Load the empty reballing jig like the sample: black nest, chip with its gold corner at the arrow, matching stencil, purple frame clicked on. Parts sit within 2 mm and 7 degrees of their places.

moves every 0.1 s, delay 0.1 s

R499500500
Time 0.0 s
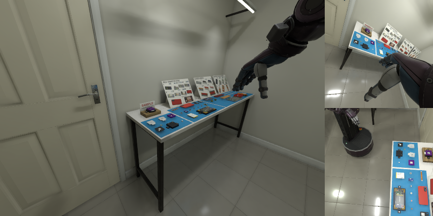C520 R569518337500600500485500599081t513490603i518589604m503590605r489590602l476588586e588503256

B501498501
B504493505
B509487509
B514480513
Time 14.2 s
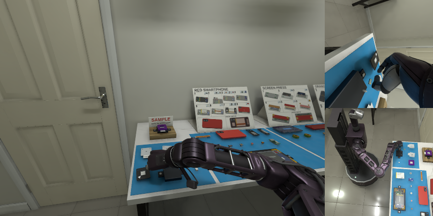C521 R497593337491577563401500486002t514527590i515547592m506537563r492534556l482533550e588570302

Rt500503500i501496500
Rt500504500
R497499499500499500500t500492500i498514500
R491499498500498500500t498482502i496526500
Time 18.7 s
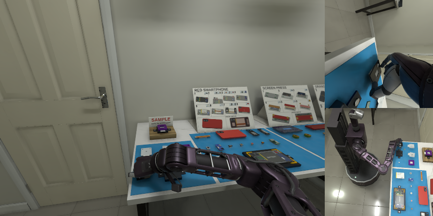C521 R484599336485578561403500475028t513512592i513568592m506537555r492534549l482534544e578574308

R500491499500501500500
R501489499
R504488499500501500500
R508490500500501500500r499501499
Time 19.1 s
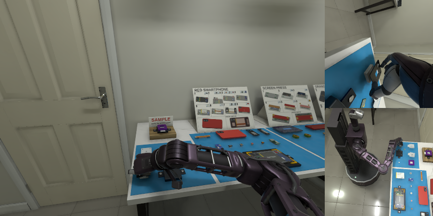C521 R485595336485578561403500476029t513512592i513568592m506538553r492535547l482535543e578572308

R511494500500502500500
R512497500
R513499500500501500500
R513500500500501500500
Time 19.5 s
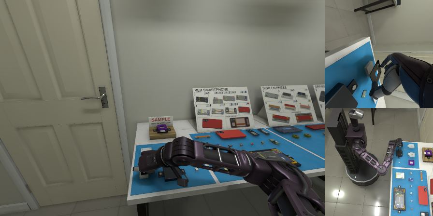C521 R490593336486578562402500478029t513512592i513568592m506538553r491535547l482535543e581571306

R514499500
R514499501500501500500
R514499501500502500500
R513500500
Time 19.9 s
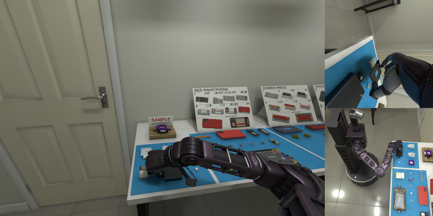C520 R496593337487578562402500480029t513512592i513568592m506538553r491535547l482535543e587570303

R513500500
R513500500500501500500
R514500500
R514500500500501499500
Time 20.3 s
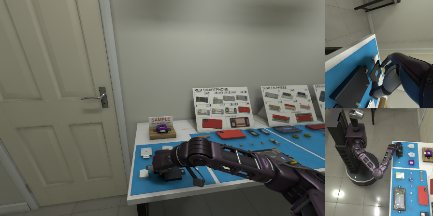C521 R502593337488577562402500481029t513512592i513568592m506538553r491535547l482535543e591570299

R513500501500501499500
R513500501500502500500
R514501500
R513501500500501500500
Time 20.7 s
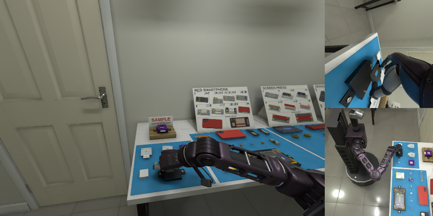C521 R508593338489578562401500483029t513512592i513568592m506538553r491535547l482535543e596570295

R512501500
R509501500
R504501500500501500500
R500500500
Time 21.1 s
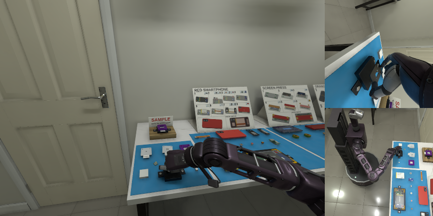C520 R513594338490578562401500484029t513512592i513568592m506538553r491535547l482535543e600570291

hold
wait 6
R499501499500500499500
R499503498
R499503498t500511497r500501500
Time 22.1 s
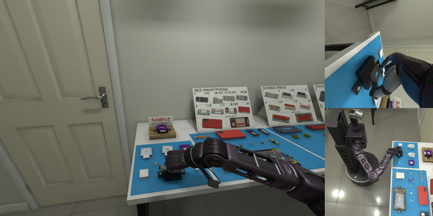C520 R513594338491578562401500485029t513512592i513568592m506538553r491535547l482535543e600570291

R500503499
R500503500
R499504500e501499499
R499504499e501498499
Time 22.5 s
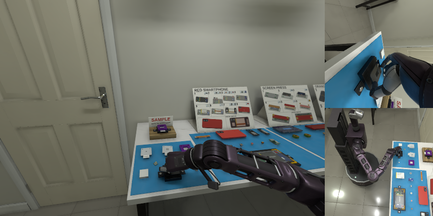C520 R513596338491578562401500485029t513512592i513568592m506538553r491536547l482535543e600570291

R499503499
R499503499
R499503500
hold
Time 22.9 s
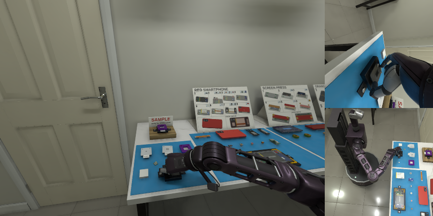C520 R513597338491578562401501485029t513512592i513569592m506538553r491536547l482535543e600570291

hold
R499500499
hold
Rt500508498i502490498
Rt500503499i501497499
Rt500499500i500501501
Rt500497501i499503504
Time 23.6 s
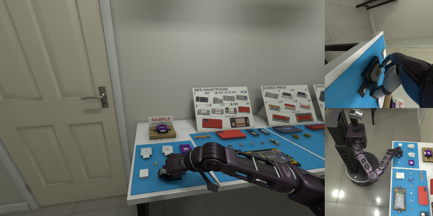C520 R513597338491578562401500485029t513512591i513569592m506538553r491536547l482535543e600570291

hold
Rt500496502i500501500m500499503r500499502l500500501
hold
R499499500
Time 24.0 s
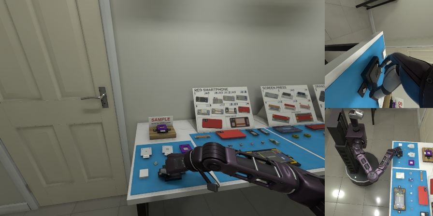C520 R513597338491578562401500485033t513509593i512571595m506538554r491536547l482535543e600570291

R500497500t502499500r500500501l500500501
R500495500t500499500
R499493499m500500503r500499502l501498502
R499493499t499500500m500500505r500498503l500499502
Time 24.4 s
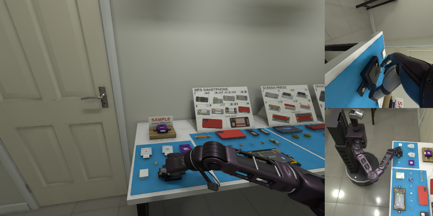C520 R513596338491578562401500485034t514507593i513571594m506537556r492535549l481535544e600570291

R499495499i500501500r500499503l501498503
R499497500m500500503r500499503
Rl501499502
Rm500500501r500500502
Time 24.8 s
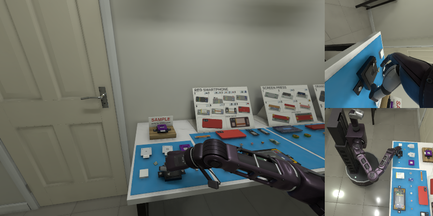C520 R513594338491578562401501485035t513507593i513571594m506537561r492534553l482532547e600569291

Rl500500501
Rr500500501
Rm500500501r500500501l500500501
Rt500505498i500494498l500501501
R497497500499504500500t501513497i501488498l500501501
R495495501498508500500t501510498i501492499
R494496502497513500500t500502499i500497499m500500499
